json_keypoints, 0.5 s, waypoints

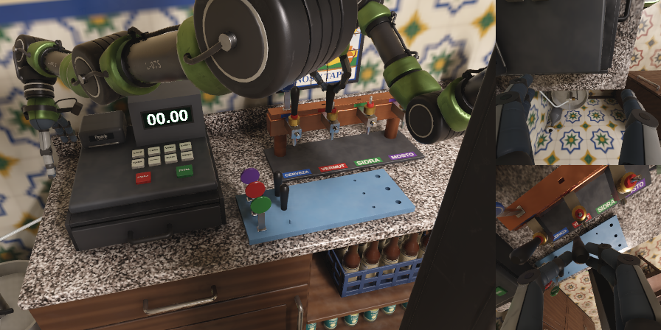R 640 -85 1200, -4 -4 -100, -42 -90 5, 16, tips 0 -16 145, 12 18 147, -12 17 146. L 581 627 1149, 0 0 -100, -99 12 0, 126, tips 0 75 145, 12 -74 147, -12 -74 147. Base. Camera -289 327 1687, 79 -15 -60, -21 -98 -4
{"right": {"points": [644.0, -80.2, 1320.1, 647.4, -69.2, 1199.3, 632.1, -101.8, 1201.2], "thumb": [0.0, -15.6, 144.9], "index": [11.5, 18.1, 146.8], "middle": [-11.5, 16.9, 146.2]}, "left": {"points": [580.7, 627.5, 1269.2, 508.1, 636.3, 1149.3, 653.1, 618.6, 1149.1], "thumb": [0.0, 75.2, 145.4], "index": [11.5, -74.1, 146.5], "middle": [-11.5, -74.1, 146.5]}, "base": [0.0, 0.0, 0.000]}

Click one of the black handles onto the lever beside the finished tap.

{"right": {"points": [683.9, -111.7, 1334.6, 686.2, -107.9, 1214.2, 677.1, -127.0, 1215.3], "thumb": [0.0, -1.5, 139.8], "index": [11.5, 3.6, 141.3], "middle": [-11.5, 5.5, 142.4]}, "left": {"points": [580.5, 627.5, 1269.2, 507.8, 636.3, 1149.3, 652.8, 618.6, 1149.1]}}
